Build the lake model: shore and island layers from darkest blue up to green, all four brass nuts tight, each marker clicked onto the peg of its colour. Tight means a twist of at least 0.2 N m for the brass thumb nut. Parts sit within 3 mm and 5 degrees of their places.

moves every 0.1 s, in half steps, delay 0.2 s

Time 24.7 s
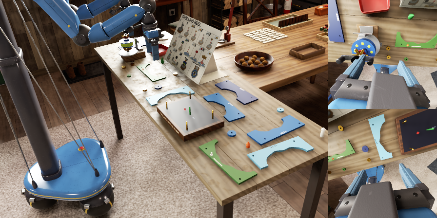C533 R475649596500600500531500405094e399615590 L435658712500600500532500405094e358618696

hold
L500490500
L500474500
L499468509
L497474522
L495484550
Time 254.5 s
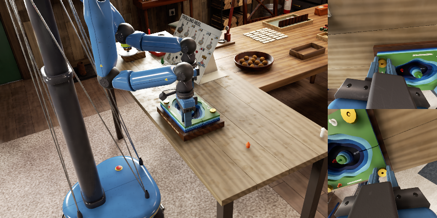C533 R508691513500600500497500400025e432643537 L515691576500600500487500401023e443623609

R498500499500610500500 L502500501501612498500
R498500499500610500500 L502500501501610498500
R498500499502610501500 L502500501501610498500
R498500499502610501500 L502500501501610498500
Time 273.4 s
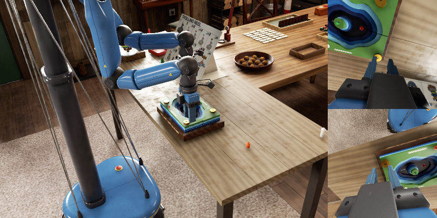C533 R515684510500600500464500593034e444643533 L512684582501600500450501587032e436629614

R592514462500494500500 L483506525
R592514462498494499500 L494502508
R592514459499494497500 L499500502500500500500
R591514461501494498500
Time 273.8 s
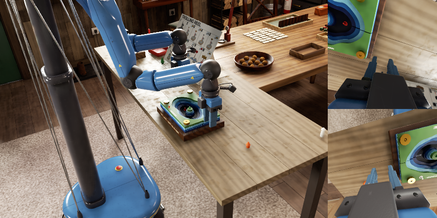C533 R536687502499600500460500592034e464639527 L506685590500600500446500584032e431633618

R591516463500494500500
R590518465498494499500
R575518469499494497500
R552518478
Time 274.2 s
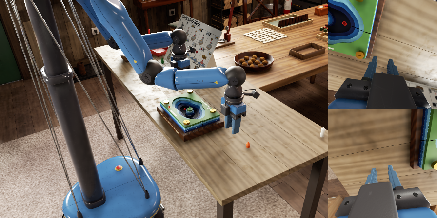C533 R556691493499600500456499590034e484629519 L506685590501600500446500584032e431633618

R529516486
R511510495
R503506499
hold
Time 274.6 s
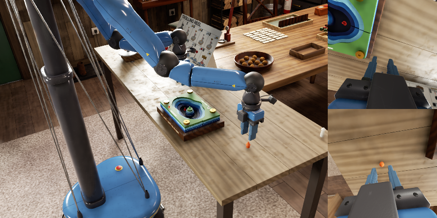C533 R566695489499600500454499589034e492623516 L506685590500600500446500584032e431633618

hold
hold
hold
hold
R497514501
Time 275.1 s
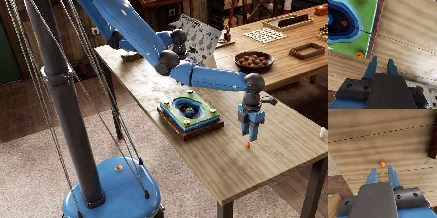C533 R566695489500600500454500589034e492623516 L506685590500600500446500584032e431633618

R499532502
R499540502
R500542500
R500534500
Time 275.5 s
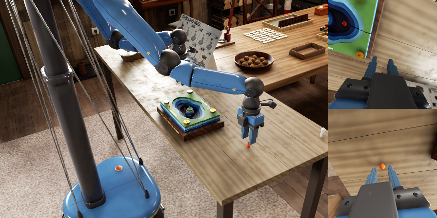C533 R566702489500600500454500589034e493622515 L506685590501600500446500584032e431633618

R500520500
hold
R500500500
R500500500498500499467
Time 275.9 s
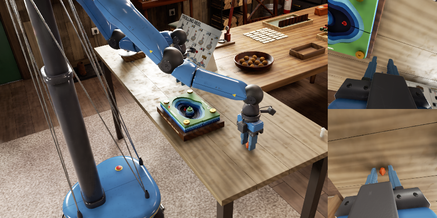C533 R566706489500600500454500589034e496620515 L506685590500600500446500584032e431633618

hold
hold
hold
hold
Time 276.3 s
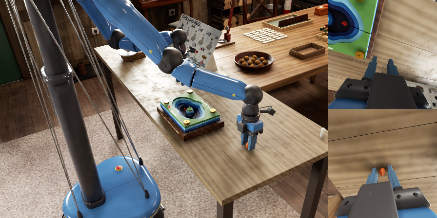C533 R566707489500600500454501589017e495620515 L506685590500600500446500584032e431633618

hold
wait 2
R496484502
R491468506500498500500
R470464523502488501500
